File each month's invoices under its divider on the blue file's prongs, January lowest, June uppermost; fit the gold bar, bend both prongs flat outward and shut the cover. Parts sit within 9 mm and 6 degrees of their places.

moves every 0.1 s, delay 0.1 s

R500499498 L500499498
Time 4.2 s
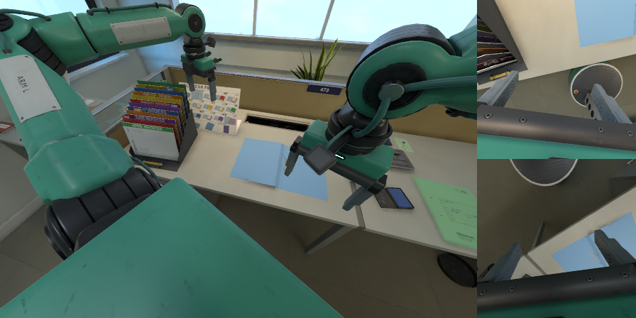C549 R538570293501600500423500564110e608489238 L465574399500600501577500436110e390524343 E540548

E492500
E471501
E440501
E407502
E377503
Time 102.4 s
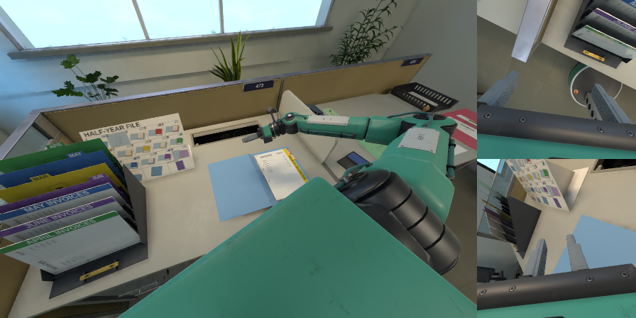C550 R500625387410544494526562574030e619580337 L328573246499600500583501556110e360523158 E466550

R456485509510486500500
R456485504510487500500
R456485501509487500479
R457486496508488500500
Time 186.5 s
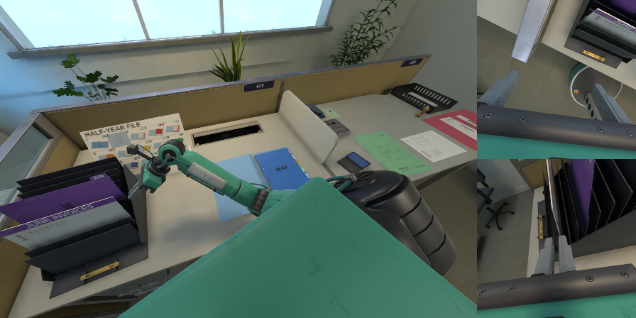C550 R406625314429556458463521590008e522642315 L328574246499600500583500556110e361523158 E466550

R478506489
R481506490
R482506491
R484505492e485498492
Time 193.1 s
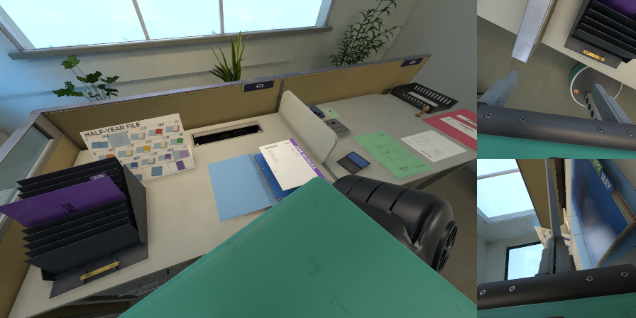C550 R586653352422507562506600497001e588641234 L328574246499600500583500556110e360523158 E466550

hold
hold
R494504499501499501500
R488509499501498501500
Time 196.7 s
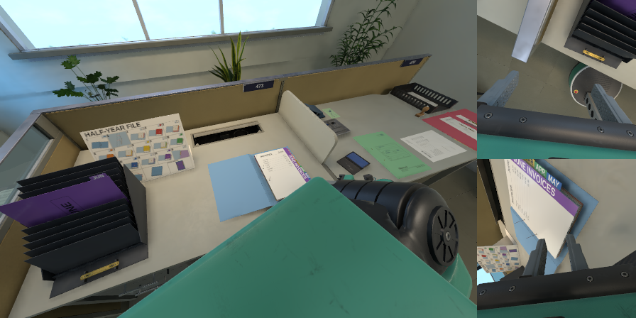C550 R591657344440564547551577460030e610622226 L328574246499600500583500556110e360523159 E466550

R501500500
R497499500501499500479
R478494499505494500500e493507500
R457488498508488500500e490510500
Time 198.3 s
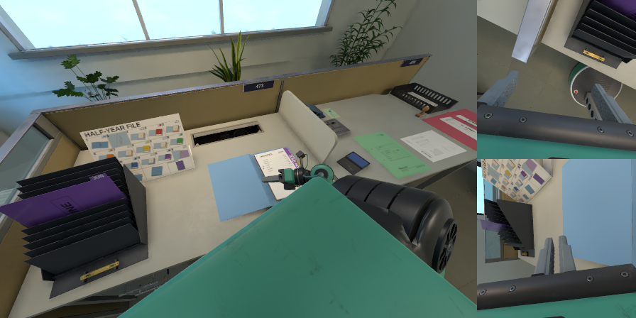C550 R518637340414547518550577538008e602638248 L328574246499600500583500556110e360523159 E466550

R446485497511484501500
R447485496510484501500e482518547
R447485496510484501500
R446485496510484500500
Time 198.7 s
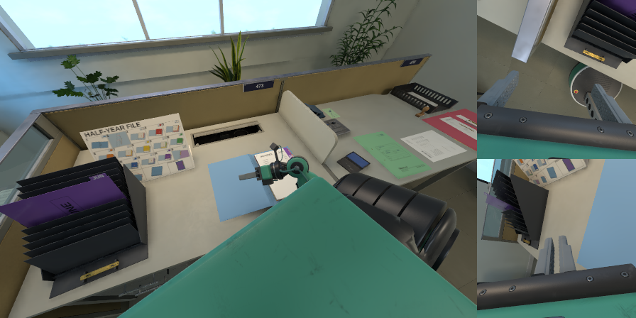C550 R495631338411545505538570560008e595645267 L328574246499600500583500556110e360523159 E466550

R446485496510484500500
R447485496510484501500
R447484496510484501500e459508550
R447484496510485501500e454505548
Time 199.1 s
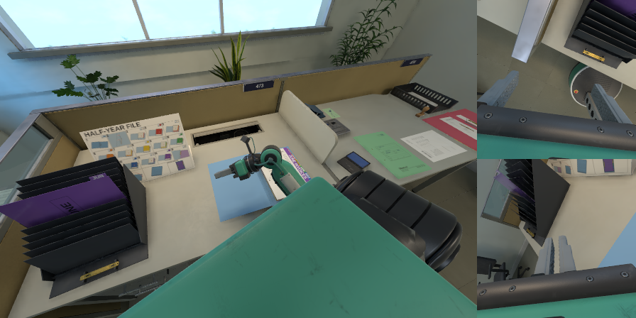C550 R472625336411545491522560577008e582649290 L328574246499600500583500556110e360523158 E466550

R447485496510484501500e453501547
R447486497510484500500e451497546
R448485497510484500500e449493543
R448485496510484501500e447490540
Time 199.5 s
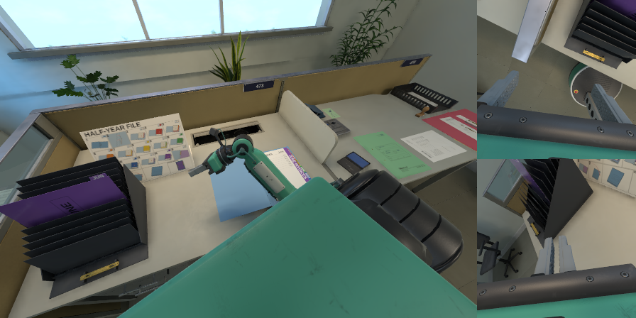C550 R450619335415547478503547588008e561648308 L328574246499600500583500556110e361523158 E466550

R448485496510484501500e447487536
R448485496510484501500e445483534
R448485497510485501500e445479530
R448486497510485500500e445476527
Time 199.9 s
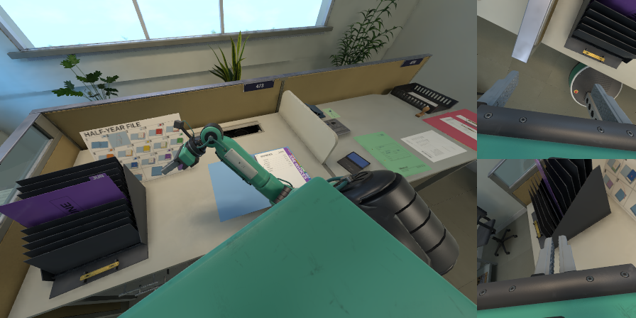C550 R428613333421551466482534592008e540641322 L328574246499600500583500556110e361523158 E466550

R448487496510485500500e446473523
R450491495509486501500e450475517
R456507491506490501500e462485504
R465522489503495501500e475496493
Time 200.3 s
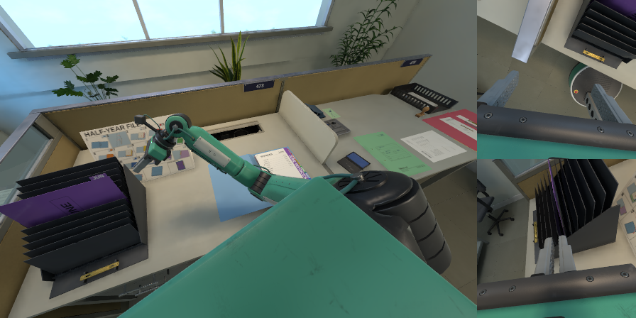C550 R407611331428556458464522591008e520632329 L328574246499600500583500556110e361523158 E466550

R481519492e487501491
R494507496
R501500500500501500500
hold
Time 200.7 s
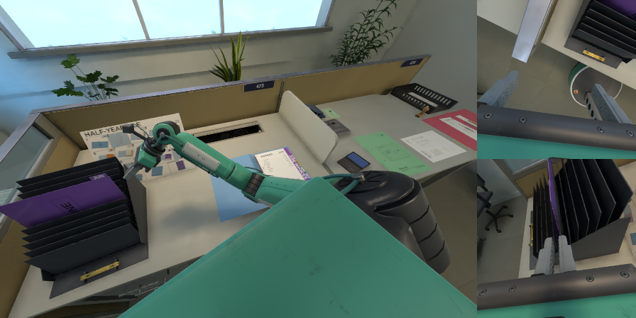C550 R401616329429556457463521590008e517633327 L328574246499600500583500556110e361523158 E466550

R499500500
R491503496
R482505492
R480506490501500500500
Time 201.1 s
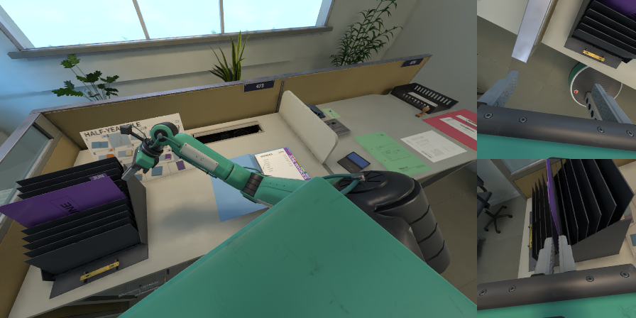C550 R396618327429556458463521590008e515632326 L328574246499600500583500556110e361523158 E466550

R481505490
R482505491
R484505490
R491503494
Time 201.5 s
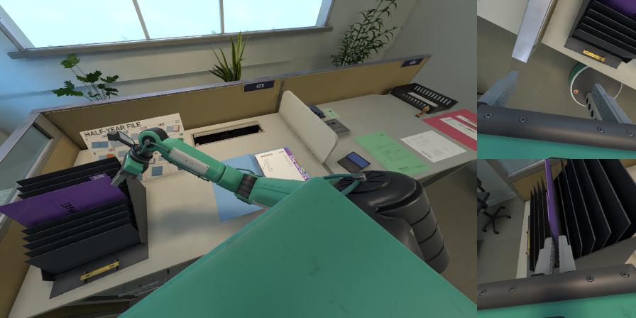C550 R389621324429556458463521591008e509631324 L328574246499600500583500556110e361523158 E466550

hold
R501499500
R502499500500500500492
hold
R501499499
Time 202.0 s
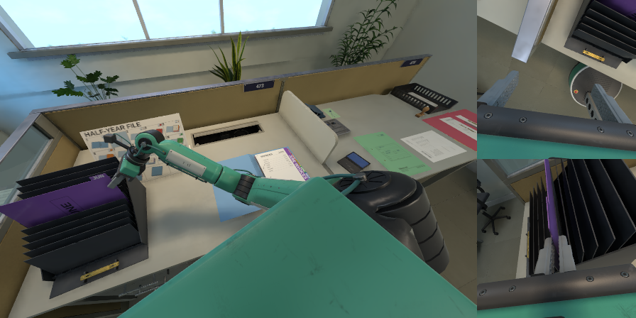C550 R388621323429556458463521591001e508631324 L328574246499600500583500556110e361523158 E466550

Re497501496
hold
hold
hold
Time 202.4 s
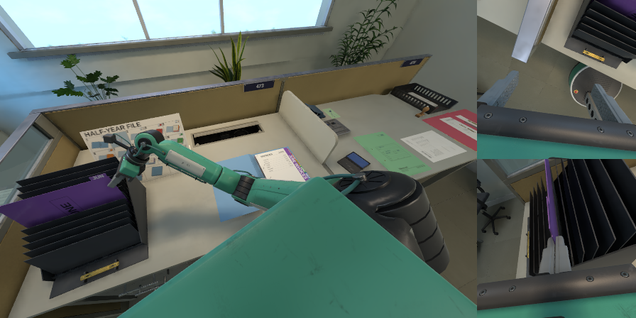C550 R388621323429556458463520591000e508631323 L328574246499600500583500556110e361523158 E466550

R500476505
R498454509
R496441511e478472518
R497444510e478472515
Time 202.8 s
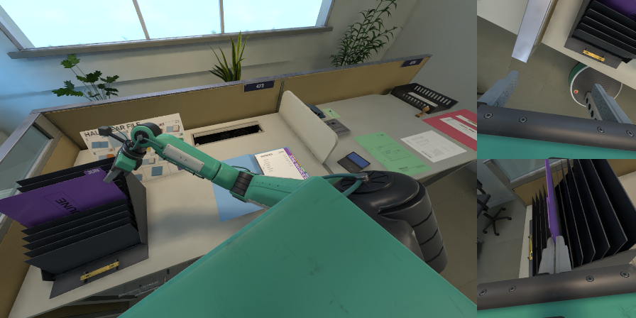C550 R387606326429557458463521591001e503624328 L328574246499600500583500556110e361523158 E466550

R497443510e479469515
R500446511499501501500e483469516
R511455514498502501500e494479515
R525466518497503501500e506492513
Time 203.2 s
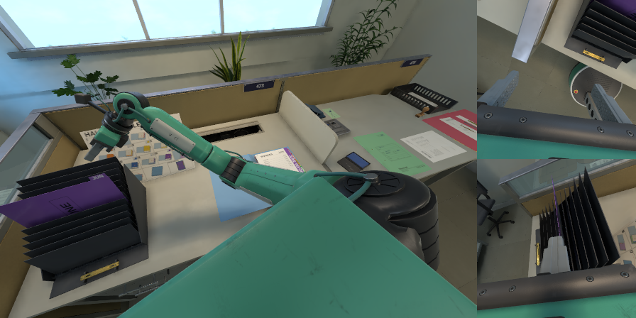C550 R387585331428556458464522591000e497613335 L328574246499600500583500556110e361523158 E466550

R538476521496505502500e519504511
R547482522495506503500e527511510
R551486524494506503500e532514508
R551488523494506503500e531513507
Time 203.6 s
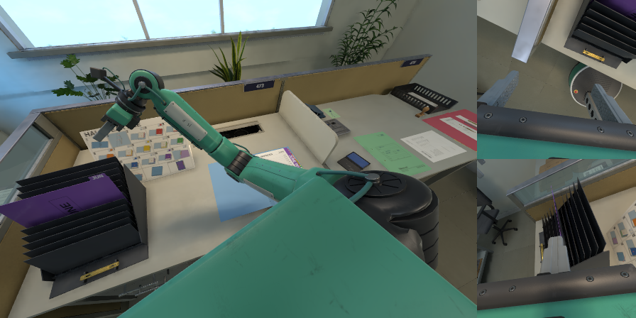C550 R402577339424551461470526592000e508616339 L328573246499600500583500556110e361523158 E466550

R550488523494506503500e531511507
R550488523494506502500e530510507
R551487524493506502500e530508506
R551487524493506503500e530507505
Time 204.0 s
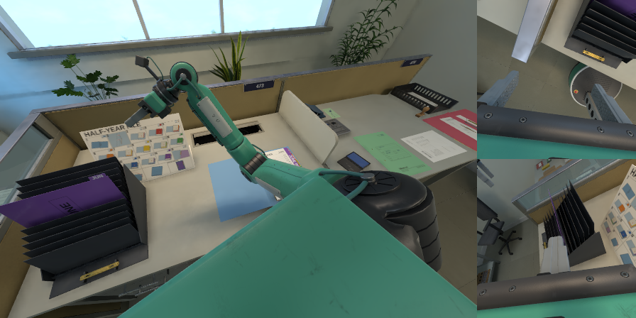C550 R423572349418545464477533592000e521621342 L328573246499600500583500556110e361523158 E466550

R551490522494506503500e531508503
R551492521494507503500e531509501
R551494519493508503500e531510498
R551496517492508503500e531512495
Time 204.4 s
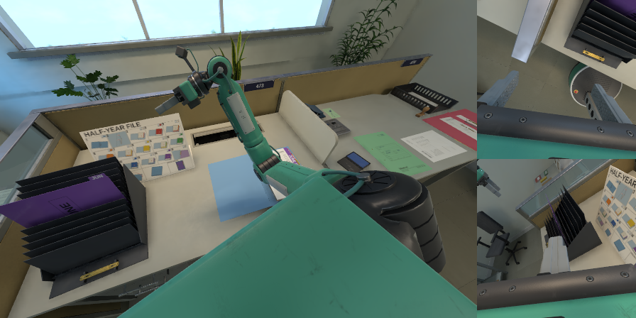C550 R444567358413538468485540590000e534625342 L328573246499600500583500556110e361524158 E466550

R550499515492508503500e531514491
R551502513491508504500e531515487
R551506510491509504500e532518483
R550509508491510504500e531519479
